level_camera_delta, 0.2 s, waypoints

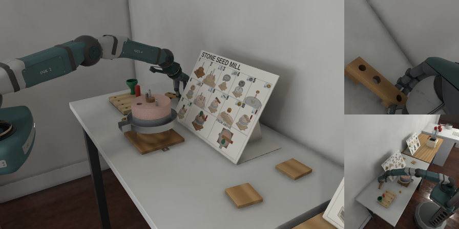R 22 541 1358, 2 100 -1, 68 0 74, 23, tips 15 27 124, 24 65 125, 6 65 125. Base. Camera 579, -2 42 91, 100 5 0

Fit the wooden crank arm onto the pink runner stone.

R440430490500501500485t501518495i499491498m500491497 B500500499
